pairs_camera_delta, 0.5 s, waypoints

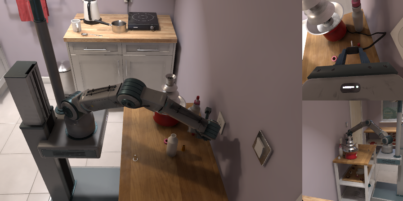R 221 141 1187, -9 9 99, 98 16 8, 39. Base. Camera 975, 4 -78 -63

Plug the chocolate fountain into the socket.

position x=+10 y=-4 z=-12 rotation rx=+9.0 ry=+5.2 rz=+20.7 grip=-10 | base forward=+0 left=+0 turn_left=+0.0
